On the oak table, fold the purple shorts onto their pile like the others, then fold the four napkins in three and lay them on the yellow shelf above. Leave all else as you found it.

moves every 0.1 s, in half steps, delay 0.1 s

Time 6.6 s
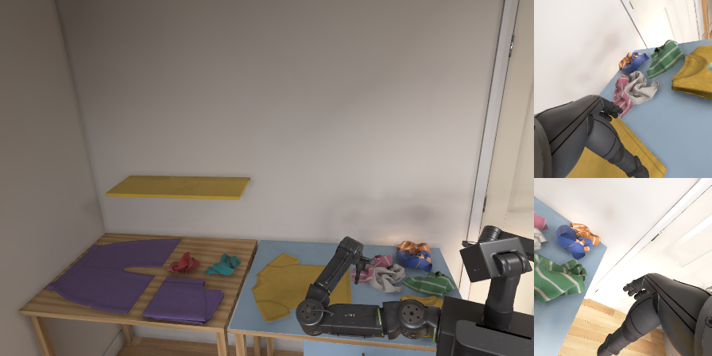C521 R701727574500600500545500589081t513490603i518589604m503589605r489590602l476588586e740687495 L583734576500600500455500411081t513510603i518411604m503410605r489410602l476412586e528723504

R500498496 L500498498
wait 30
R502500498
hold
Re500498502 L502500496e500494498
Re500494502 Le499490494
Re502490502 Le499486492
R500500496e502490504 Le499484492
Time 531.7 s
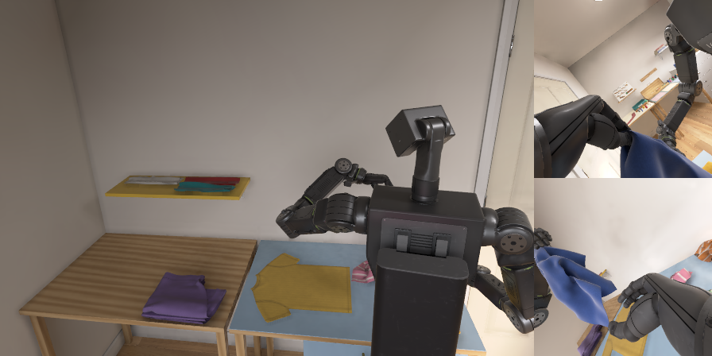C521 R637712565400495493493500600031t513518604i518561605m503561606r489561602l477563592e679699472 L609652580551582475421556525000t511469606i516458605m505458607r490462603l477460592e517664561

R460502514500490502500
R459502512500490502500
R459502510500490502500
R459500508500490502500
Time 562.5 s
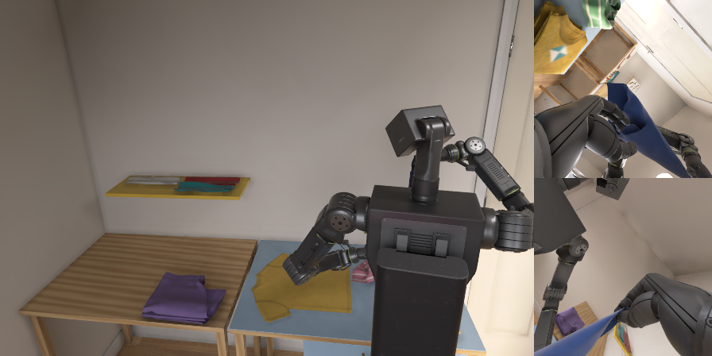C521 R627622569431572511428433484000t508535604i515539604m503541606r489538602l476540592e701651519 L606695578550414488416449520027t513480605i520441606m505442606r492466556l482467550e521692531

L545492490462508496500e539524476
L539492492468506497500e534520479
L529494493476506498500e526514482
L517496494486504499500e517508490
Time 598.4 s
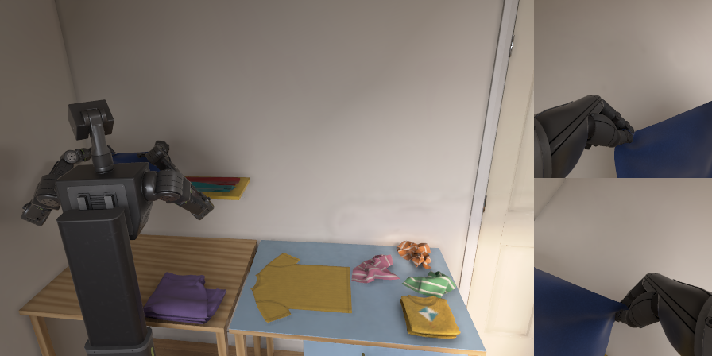C521 R365635699474566570512430570000t509535605i515541605m503540606r489538602l476540592e422676630 L305635710572555542488570430000t513466606i520459605m506460606r492464547l482465543e253668615

R499520472 L499520472
R497520472 L499520472
R497520472498500500500 L499520472
R497520472 L497518470
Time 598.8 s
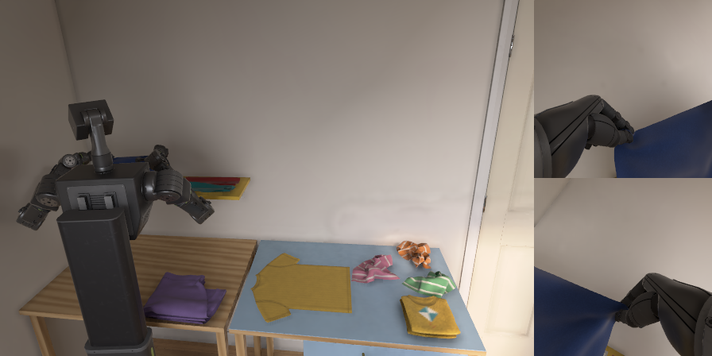C521 R364639695474566570512430570000t509535605i515541605m503540606r489538602l476540592e422680626 L304639705572555542488570430000t513466606i520459605m506460606r492464547l482465543e251670610

R497518472 L497516470
R497516472e492522481 L497514472
R498512478e490520483 L500512478
R500508484e489516485 L500510484498502500500
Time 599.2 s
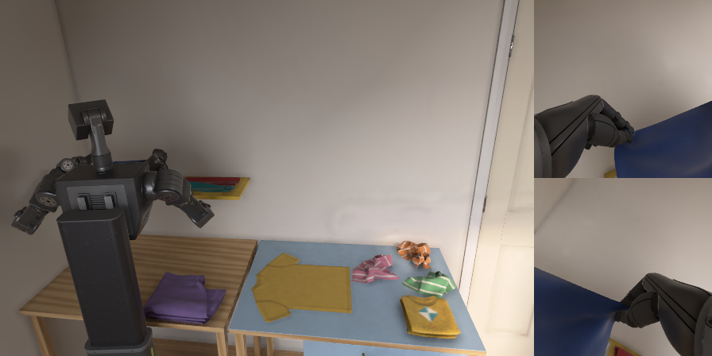C521 R363642690475567570512431571000t509535605i515541605m503540606r489538602l476540592e422683623 L303642700572555542488570430000t513466606i520459605m506460606r492464547l482465543e249672605

R501504490
hold
hold
hold
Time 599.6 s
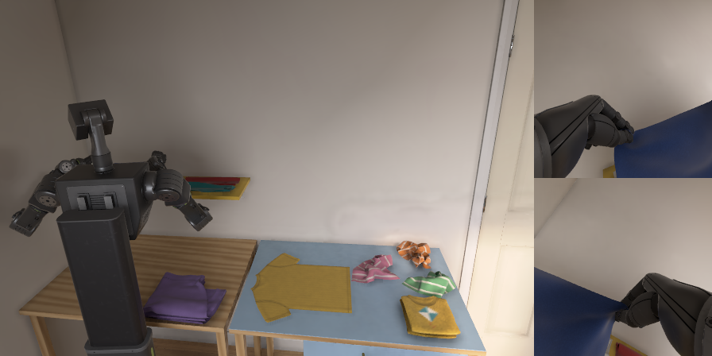C521 R363643688475567570512431571000t509535605i515541605m503540606r489538602l476540592e421685621 L303643699572555541487569429000t513466606i520459605m506460606r492464547l482465543e248673603

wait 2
R504496500502500502500 L506494501
R506492505 L510490505
R509484513 L511482513502500500500
R510476519502500500500 L510476519
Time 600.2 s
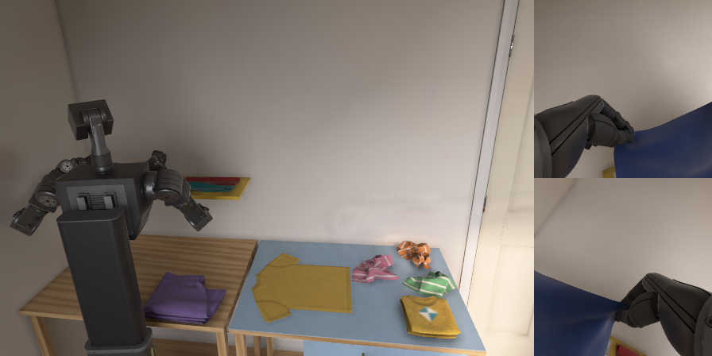C521 R363643689474566570513430571000t509535605i515541605m503540606r489538602l476540592e421685621 L303643700572555541487569429000t513466606i520459605m506460606r492464547l482465543e248672604

R510472525 L510472525
R509470527502500500500 L509468529502500498500
R509466527 L509466529
R511466527502502500500 L511466529504500500500
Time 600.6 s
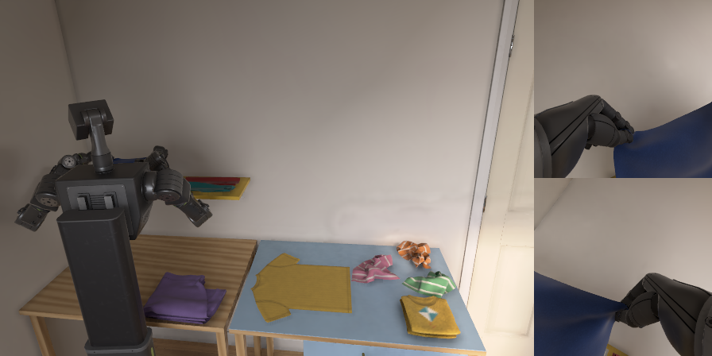C521 R364639693474566571513430570000t509535605i515541605m503540606r489538602l476540592e420682625 L305639704573555541487570430000t513466606i520459605m506460606r492464547l482465543e250671610

R511466527504502498500 L511466529
R509468527 L511466529
R509466527 L509466529502500500500
R509466527502502500500e502472524 L509466529502500498500
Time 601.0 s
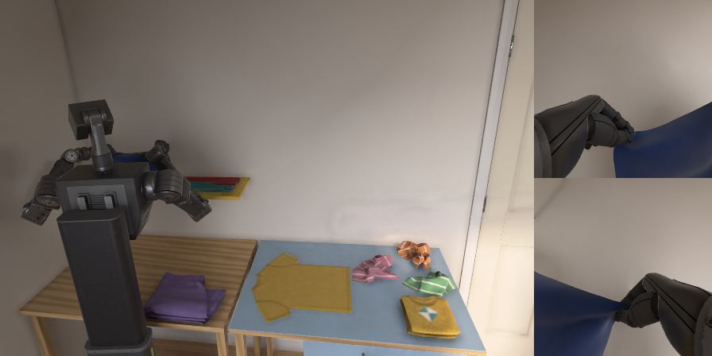C521 R365632700475565572513429569000t509535605i515541605m503540606r489538602l476540592e419678629 L306632711573554542487571431000t513466606i520459605m506460606r492464547l482465543e253668616

R509466527e511464527 L509466529
R510466525504502500500e521458528 L507464531504500500500
R510466525e518460524 L509466531504502500500
R509466527 L509466531
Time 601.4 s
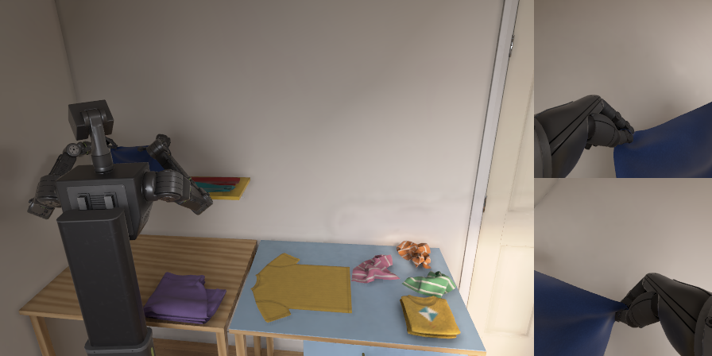C521 R367627705476564573513428568000t509535605i515541605m503540606r489538602l476540592e421672634 L307627716573553542487572432000t513466606i520459605m506460606r492464547l482465543e257664623

R507466527502502500500 L509466531
R508466525502502500500 L507464529502500498500
R506464525 L507464529502502500500
R506464523502502500500 L507464527
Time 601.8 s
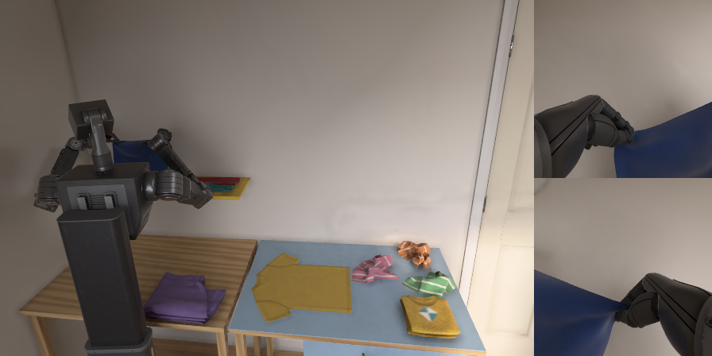C521 R368621710477564574514427567000t509535605i515541605m503540606r489538602l476540592e421666637 L308621723574553542486573433000t513466606i520459605m506460606r492464547l482465543e260659629

R506466521e504462519 L508464525502502500500
R506466517502502500500e516458518 L506466521
R507472511e517460516 L507472515
R505478507 L505478509500500500500
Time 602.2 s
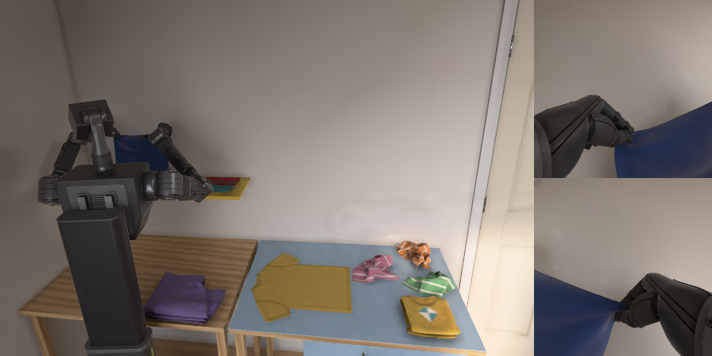C521 R368615715478563574515427567000t509535605i515541605m503540606r489538602l476540592e421660640 L309615727575552541485573434000t513466606i520459605m506460606r492464547l482465543e264654634

R504488502500502500500 L504486502
hold
hold
hold
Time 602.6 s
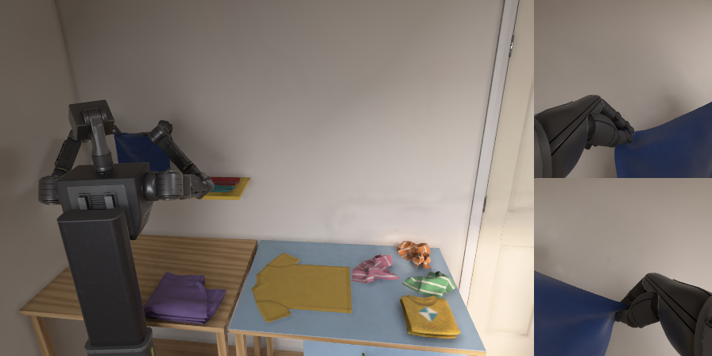C521 R369613715478563575515427566000t509535605i515541605m503540606r489538602l476540592e422656642 L310613729575552541485573433000t513466606i520459605m506460606r492464547l482465543e265651636

hold
hold
hold
hold
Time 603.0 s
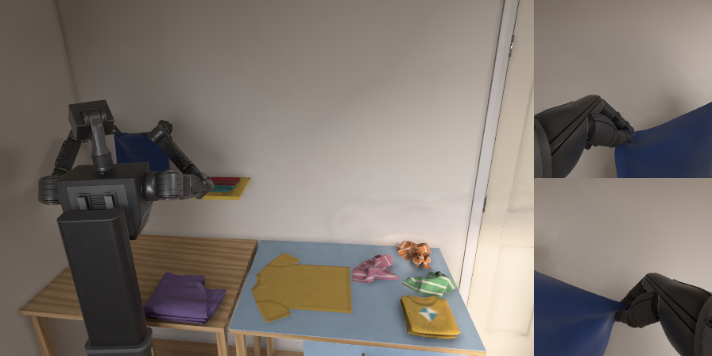C521 R368613715478563575515427566000t509535605i515541605m503540606r489538602l476540592e422656642 L309613729575552541485573433000t513466606i520459605m506460606r492464547l482465543e265652636

hold
hold
hold
hold
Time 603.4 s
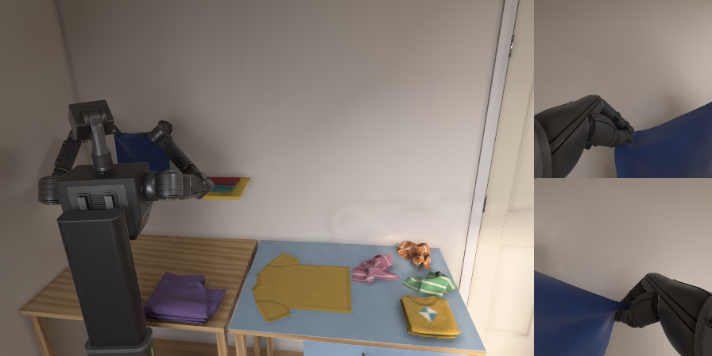C521 R368613715478563575515427566000t509535605i515541605m503540606r489538602l476540592e422656642 L309613729575552541485573433000t513466606i520459605m506460606r492464547l482465543e265652636

hold
hold
hold
hold
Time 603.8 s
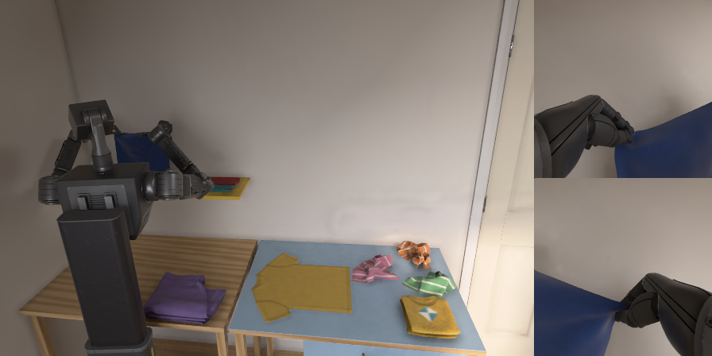C521 R368613715478563575515427566000t509535605i515541605m503540606r489538602l476540592e422656642 L309613729575552541485573433000t513466606i520459605m506460606r492464547l482465543e265652636

hold
hold
R502502496 L500502498
R501508494 L500508498
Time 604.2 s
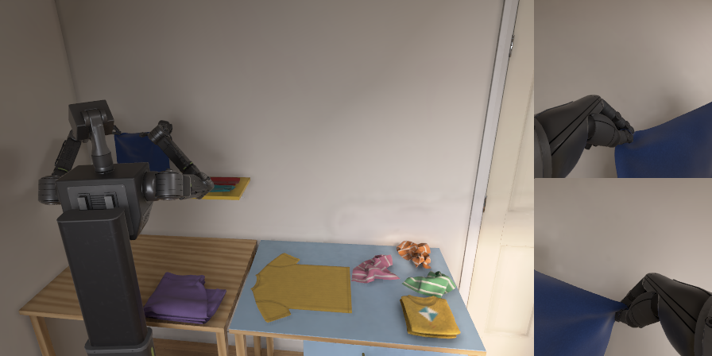C521 R368613715478563575515427566000t509535605i515541605m503540606r489538602l476540592e422656642 L309613729575552541485573433000t513466606i520459605m506460606r492464547l482465543e265652636

R501516494 L500516496
R501522492 L501522492
R501526488498498500500 L501526486
R500528484 L500528484498500500500
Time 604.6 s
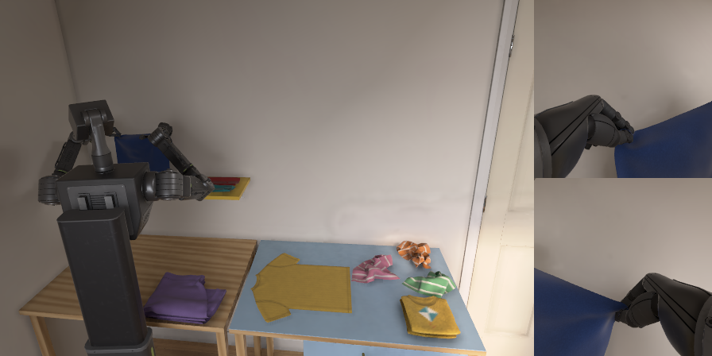C521 R368616715478563575515427566000t509535605i515541605m503540606r489538602l476540592e422658641 L309616728575552541485573433000t513466606i520459605m506460606r492464547l482465543e265653635

R500528480498500502500 L500528480
R498528478498500502500 L498528478496502500500
R498528478 L498526476
R498526478498500500500 L498524478
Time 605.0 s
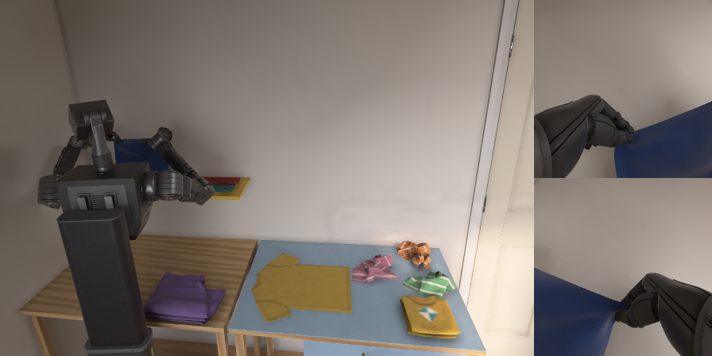C521 R368621712478564574515428567000t509535605i515541605m503540606r489538602l476540592e423662639 L309622725575553540485572432000t513466606i520459605m506460606r492464547l482465543e263657632

R498526478496500500500 L498526478498500502500
R498526478 L500526476
R498526478 L500526476
R498524476 L499524474498500500500
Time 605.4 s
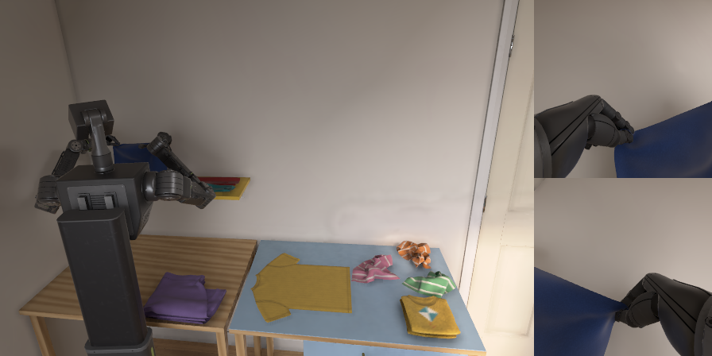C521 R367626708478565572515429569000t509535605i515541605m503540606r489538602l476540592e424666637 L308627722575554539485571432000t513466606i520459605m506460606r492464547l482465543e261661629

R498524476498500502500 L499522474
R498524476 L497522474
R498524476 L499524474498500502500
R499524474e509514487 L499524474
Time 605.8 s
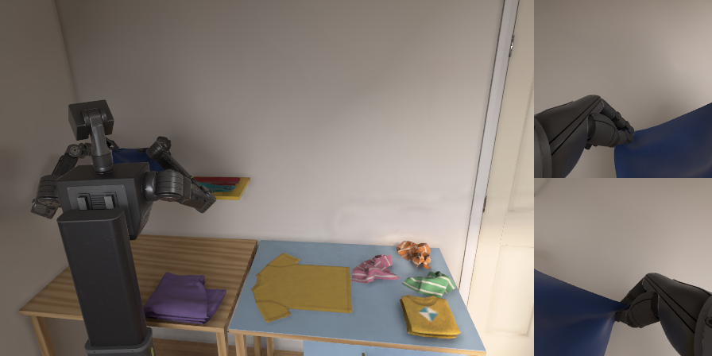C521 R367630705477566572516429569000t509535605i515541605m503540606r489538602l476540592e424670634 L307630718575554539485571431000t513466606i520459605m506460606r492464547l482465543e259665625

R499522474498498500500 L499522472
R499522472 L499522472
R499522472 L497520470498500500500
R497522472 L497522470
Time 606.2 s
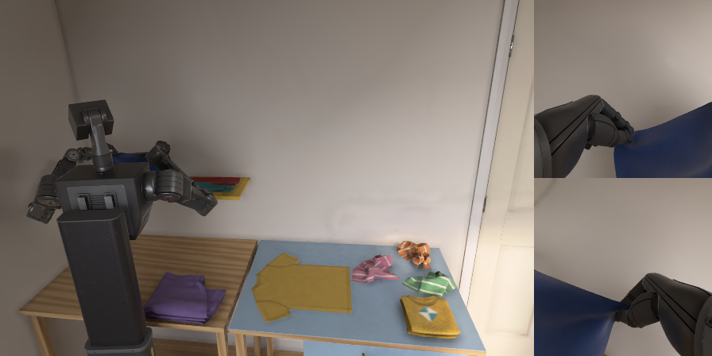C521 R366635700477566571515430570000t509535605i515541605m503540606r489538602l476540592e426672632 L307635713574555539485570431000t513466606i520459605m506460606r492464547l482465543e257668620

R497522472e494526481 L497522468
R497520472e484534476 L497520468500500500500
R497520470498498500500e478538474 L497520468500498500500
R497518470e477538472 L497518468e483508470
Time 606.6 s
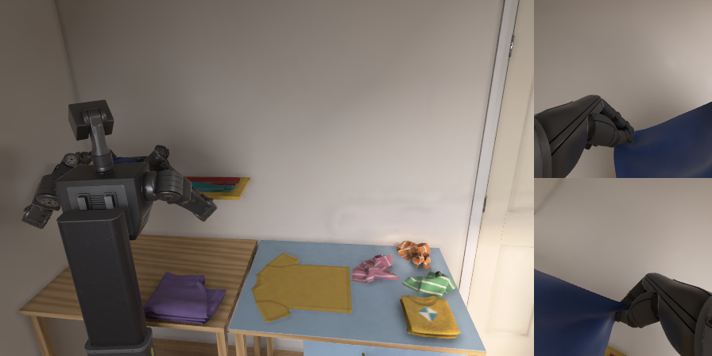C521 R365639696477566571515430570000t509535605i515541605m503540606r489538602l476540592e425677628 L306639709574555539485570430000t513466606i520459605m506460606r492464547l482465543e254671615

R497518470e477536472 L497516468
R497516472e479532472 L499514470
R498512478e484524478 L498512476
R500508484e491516485 L500508482
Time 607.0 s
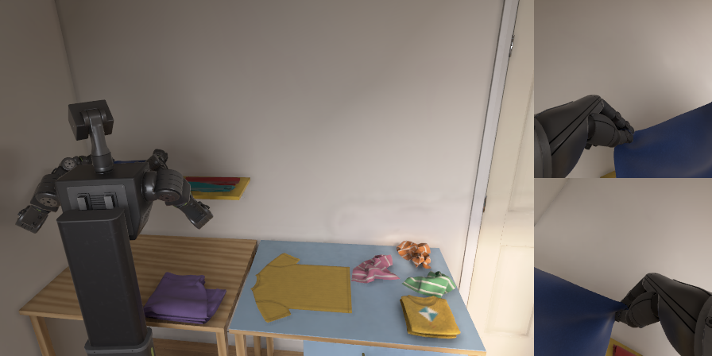C521 R364642691476567570514431571000t509535605i515541605m503540606r489538602l476540592e421683623 L305642704574555540486570430000t513466606i520459605m506460606r492464547l482465543e251672609

L501504488
R503502494
hold
hold
hold
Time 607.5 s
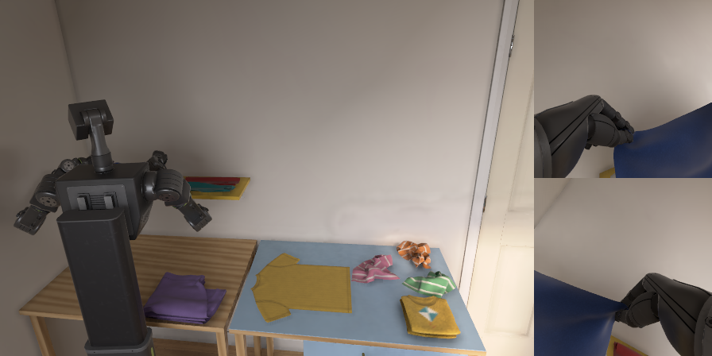C521 R364643690476567570514431571000t509535605i515541605m503540606r489538602l476540592e420685621 L304644702574555539486570430000t513466606i520459605m506460606r492464547l482465543e250673606

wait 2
R504498502 L502498500500498502500
R503498506 L504498504498498502500
R505500513500498502500 L505500513
R506504519 L506502519
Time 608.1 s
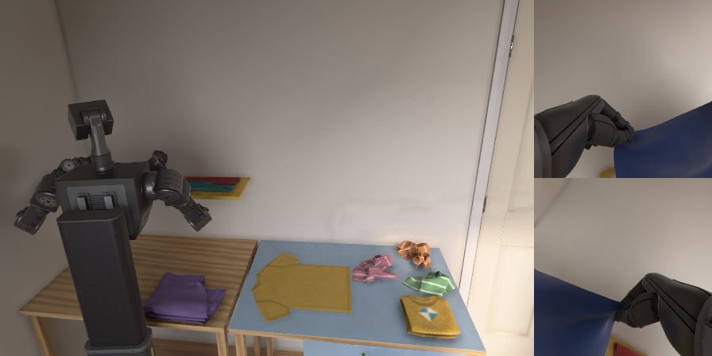C521 R364643690476567570514431571000t509535605i515541605m503540606r489538602l476540592e420685621 L304643702573556540486569429000t513466606i520459605m506460606r492464547l482465543e250673607

R508506523 L508504523
R510506525498500500500 L510506525498500500500
R509508527 L508508525
R507508527498500502500 L508508525498498502500
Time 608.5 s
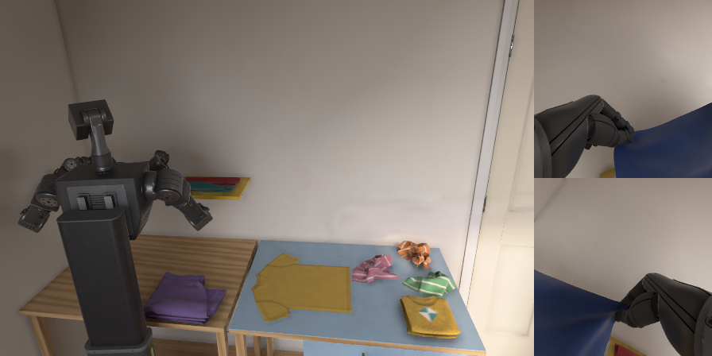C521 R365645695475567570514431571000t509535605i515541605m503540606r489538602l476540592e421684622 L305645707573556539486568428000t513466606i520459605m506460606r492464547l482465543e252672610

R508510525498500502500 L508510525498498502500
R508510525 L508508523498498502500
R508510523498500500500 L506510523
R508510523 L506512523496500502500
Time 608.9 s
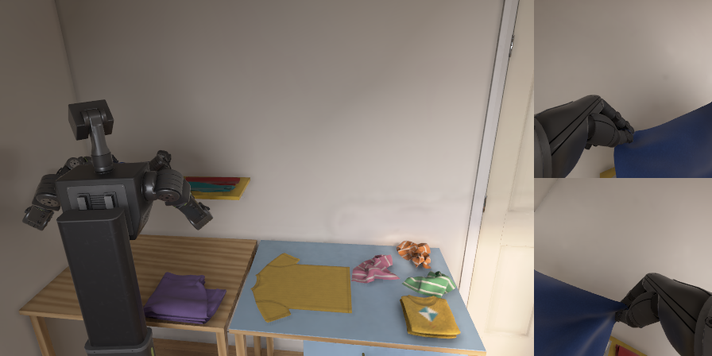C521 R366647700475568569514432572000t509535605i515542605m503540606r489538602l476540592e421684622 L306647712573557538486567427000t513466606i520459605m506460606r492464547l482465543e255672614

R506512523496500502500 L506512523
R508514523 L506512521
R506514523496500502500 L506514521498498500500
R508516521 L508516521496498500500
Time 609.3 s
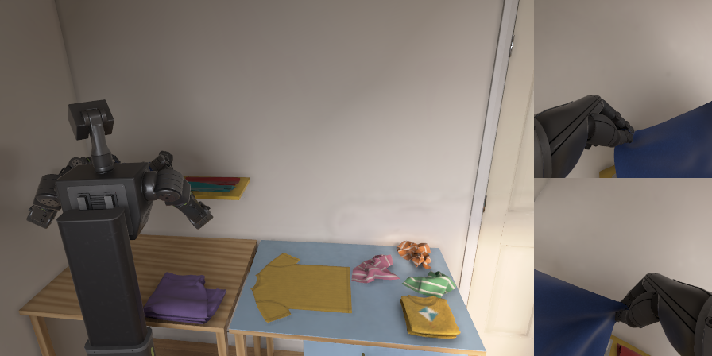C521 R366649704475569567515434574000t509535605i514542605m503540606r489538602l476540592e421683623 L307649716573558537485566426000t513466606i520459605m506460606r492464547l482465543e257672617

R506518521 L508518521496498502500
R506518521496498502500 L506518521496500502500
R506520521 L506518519496500502500
R506520519496500502500 L506520519496500502500
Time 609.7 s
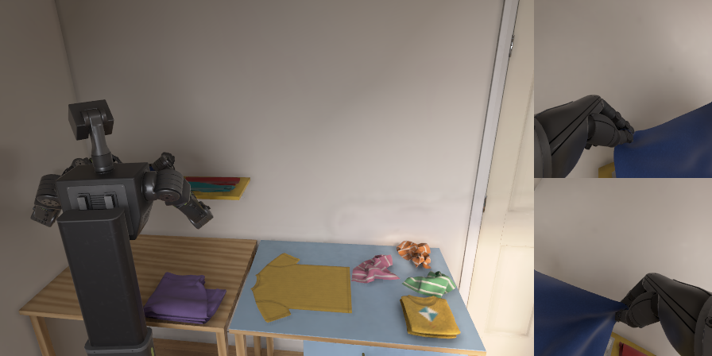C521 R367652708474571566515435575000t509535605i514542605m503540606r489538602l476540592e421683623 L308652720572559536486564425000t513466606i520459605m506460606r492464547l482465543e260672620

R506520517496500500500 L504520517
R507518515496500500500 L505518515496498502500
R505514513e506494505 L503514510
R503510508498500502500 L503508508
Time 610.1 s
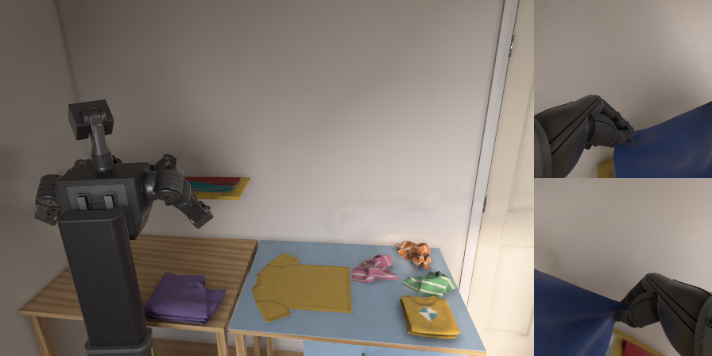C521 R368656712474573564514438577000t509535605i514542605m503540606r489538602l476540592e421683623 L308656724572560535485562423000t513466606i520459605m506460606r492464547l482465543e263671622

L502504502
hold
hold
R502498496
L502498498
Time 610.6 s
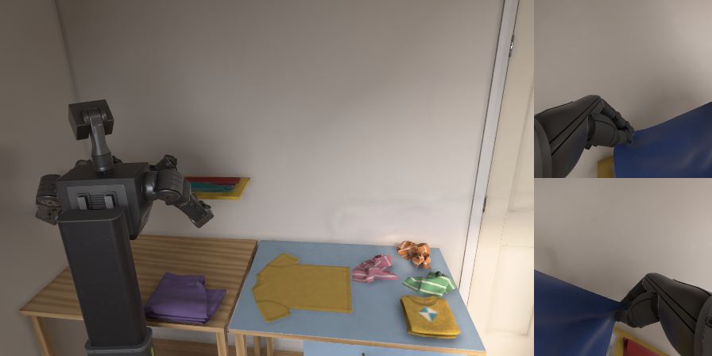C521 R368657713473573563515438577000t509535605i514542605m503540606r489538602l476540592e422682624 L308658725572561535485561422000t513466606i520459605m506460606r492464547l482465543e263671623

hold
hold
hold
R504498500 L504496500500502500500
R504496504500502498500 L506492503
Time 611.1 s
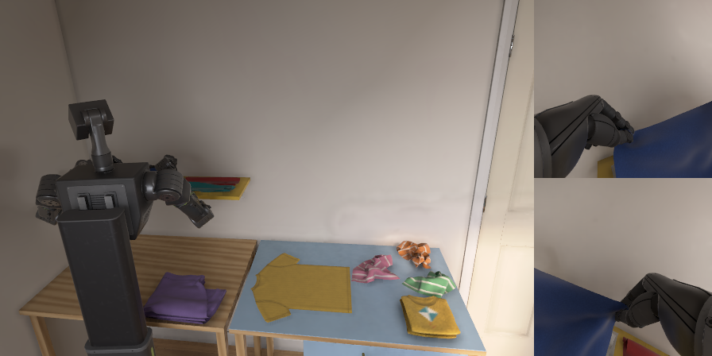C521 R368657713473573563515438577000t509535605i514542605m503540606r489538602l476540592e422682624 L308658725572561535485561422000t513466606i520459605m506460606r492464547l482465543e264671623

R505492511498502498500 L507492509498502500500
R505492515 L507492513
R507496515498500502500 L505496515
R505500513498500502500 L503498512498498502500
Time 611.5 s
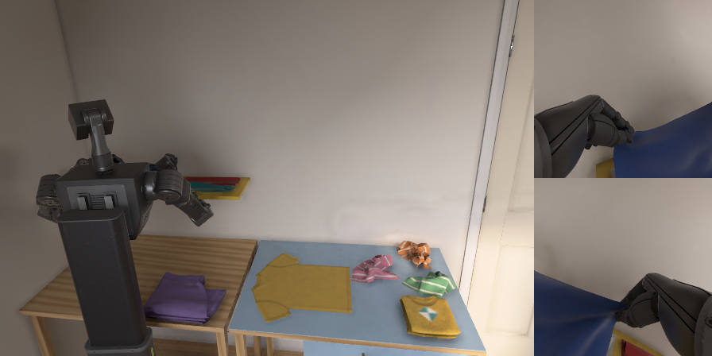C521 R368657715475574563515439578000t509535605i514542605m503540606r489538602l476540592e421681625 L309657727572561533485561422000t513466606i520459605m506460606r492464547l482465543e265670625

R505508509496500502500 L503508506
R504516504 L504516502498498504500
R502522502 L504522500498498504500
R502524500498498500500 L502522498496498504500
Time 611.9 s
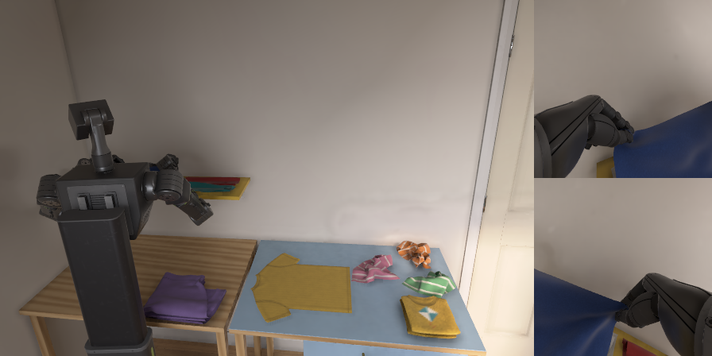C521 R369659718474575561515441579000t509535605i514542605m503540606r489538602l476540592e421681626 L309659729571562533485560421000t513466606i520459605m506460606r492464547l482465543e266669626

R502522496496498502500 L502522496496496504500
R503522494 L501522492
R501522492496500502500 L501522490496498502500
R501520490496500500500 L501520488496500502500
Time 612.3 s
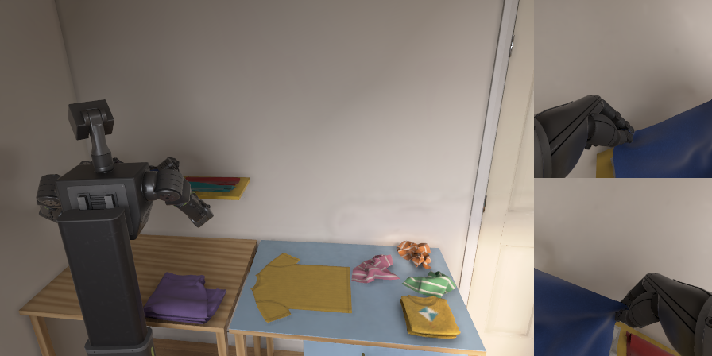C521 R369663718473576559515442580000t509535605i514542605m503540606r489538602l476540592e421682624 L309663729569564533485557419000t513466606i520459605m506460606r492464547l482465543e266670626

R499518488496500500500 L499518488496500504500
R499518488496500502500 L499518486
R499518486496500502500 L500516484498498502500
R500516484496500502500 L500514482496498502500
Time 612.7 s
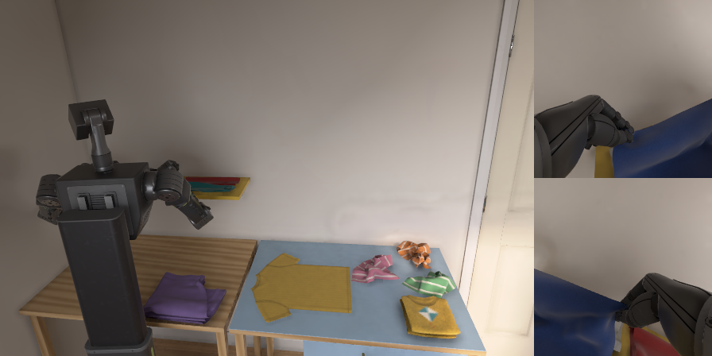C521 R368667716473577557515444582000t509535605i514542605m503540606r489538602l476540592e421684623 L309667727568566531484555418000t513466606i520459605m506460606r492464547l482465543e265672624

R500514480496500500500 L500514480
R500514480496500500500 L498514478496500502500
R498514478496498502500 L498512478496500502500
R498514478496498502500 L498512478
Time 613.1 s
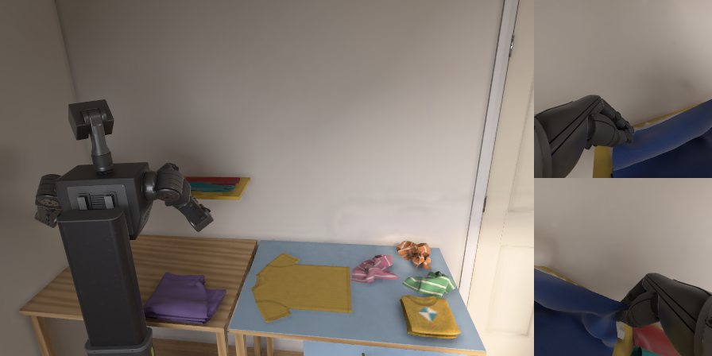C521 R368669713473578556515446583000t509535605i514542605m503540606r489538602l476540592e422685621 L308669724568567531485553417000t513466606i520459605m506460606r492464547l482465543e263673621

R498512478496500502500 L498512478496500502500
R498512480 L498510478496498502500
R498510480496500500500e507504495 L498510476
R498510480496500500500 L498508476496500502500
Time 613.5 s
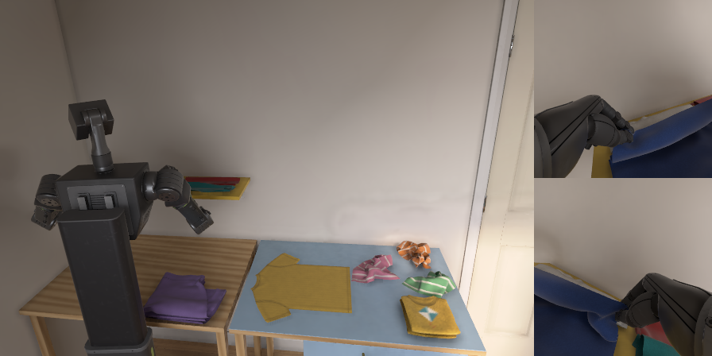C521 R368672710472579554515448584000t509535605i514542605m503540606r489538602l476540592e422687618 L308672721567568529485551416000t513466606i520459605m506460606r492464547l482465543e261674618

R498508478496498502500 L498510476496500504500
R498508478496500502500 L500508478
R498508478496500502500 L498508478498500502500
R498508476496500502500 L498508476496500502500
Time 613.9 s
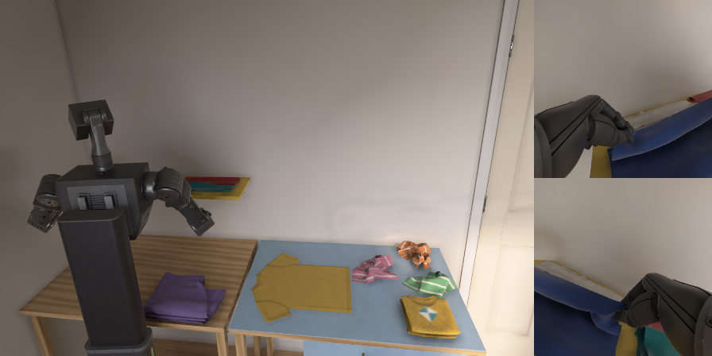C521 R367674706471581552515451586000t509535605i514542605m503540606r489538602l476540592e423688617 L307674717566570528485549414000t513466606i520459605m506460606r492464547l482465543e259675615

R498508476496500502500 L498506476496500502500
R498508476496500500500 L498506476496500502500
R498506478496500500500 L498506476496500502500
R498504480496498500500 L498504478
